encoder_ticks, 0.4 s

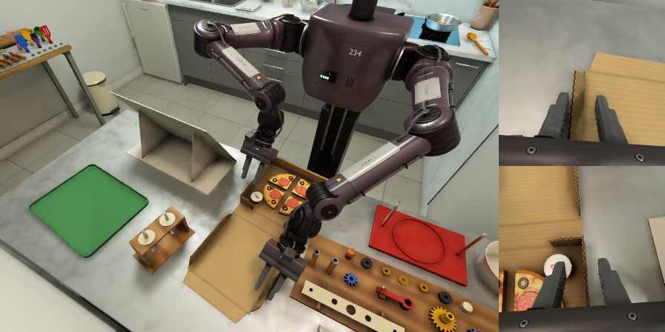R joints 98 35 -111 119 -66 -36 -10, 502 -107 86, 57 1 -82, 0 -100 0, 36. L joints 91 16 -127 61 -24 -17 -37, 763 114 35, 72 -7 -68, 0 -99 11, 30. Torso joints 751. Base. Camera 974 202 750, -57 -38 -73, -56 83 0
3168,2447,780,3396,1297,1637,1929,36,3078,2228,605,2741,1775,1860,1631,30,751,0,0,2048

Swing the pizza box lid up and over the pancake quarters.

3171,2356,688,3576,1164,1491,2260,27,3026,2193,618,2634,1830,1874,1599,30,751,0,0,2048
